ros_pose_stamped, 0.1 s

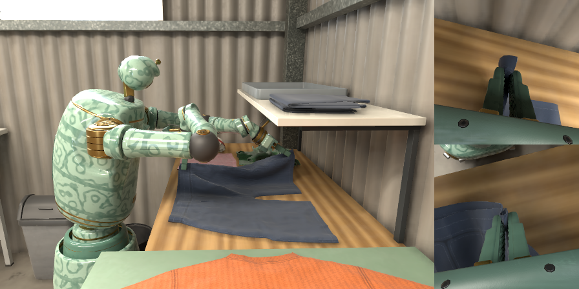R 367 -4 851, -13 14 -98, 1 99 14, 6. L 784 52 886, 85 -1 -53, 0 -100 1, 8. Base. Camera 453 -1232 1229, 3 97 -23, 100 -3 0
right_pose: {position: {x: 0.3667, y: -0.0044, z: 0.8512}, orientation: {x: 0.000, y: -0.995, z: -0.072, w: 0.065}}
right_gripper: {position: 0.0065}
left_pose: {position: {x: 0.7841, y: 0.0516, z: 0.8859}, orientation: {x: 0.875, y: 0.000, z: 0.483, w: 0.005}}
left_gripper: {position: 0.0084}
base: {forward: 0.0000, left: 0.0000, turn_left: 0.000}

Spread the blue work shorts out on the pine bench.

right_pose: {position: {x: 0.3665, y: -0.0040, z: 0.8513}, orientation: {x: 0.000, y: -0.995, z: -0.072, w: 0.065}}
right_gripper: {position: 0.0066}
left_pose: {position: {x: 0.7840, y: 0.0520, z: 0.8859}, orientation: {x: 0.875, y: 0.000, z: 0.483, w: 0.005}}
left_gripper: {position: 0.0049}
base: {forward: 0.0006, left: -0.0059, turn_left: -0.008}
